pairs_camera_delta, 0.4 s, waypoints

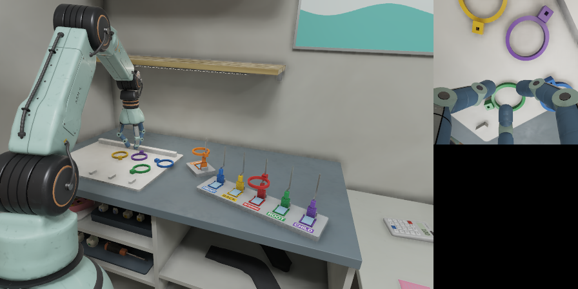R -332 -2 1077, -3 94 34, 100 1 6, 28, tips 0 -22 146, 19 12 146, -19 11 146. Base. Camera 487, 4 -94 -35

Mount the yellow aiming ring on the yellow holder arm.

position x=-68 y=+17 z=+37 rotation rx=+0.0 ry=+11.0 rz=+3.9 grip=-1 thumb thumb_x=+0 thumb_y=+0 thumb_z=+0 index index_x=+0 index_y=+0 index_z=+0 middle middle_x=+1 middle_y=+0 middle_z=+0
